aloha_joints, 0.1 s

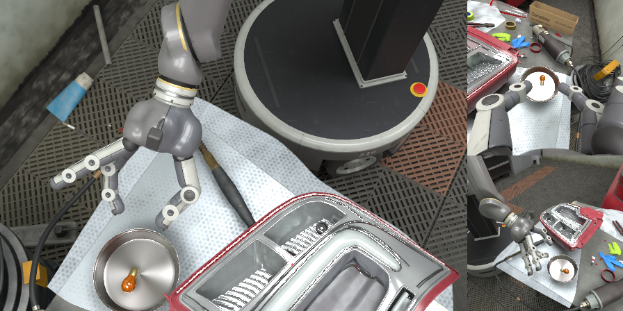R joints -46 46 -9 113 143 42 -92, 573 480 170, 48 65 -58, 85 -51 14, 50, tips 0 -38 176, 30 125 157, 0 35 178, -30 124 158. Torso joints 613. Camera 483 731 893, -9 -38 -92, -97 24 -1
[-0.805, 0.796, -0.159, 1.980, 2.498, 0.734, -1.603, 0.33, 0.000, -0.038, 0.176, 0.030, 0.125, 0.157, 0.000, 0.035, 0.178, -0.030, 0.124, 0.158, 0.613]

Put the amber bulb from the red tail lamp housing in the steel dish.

done
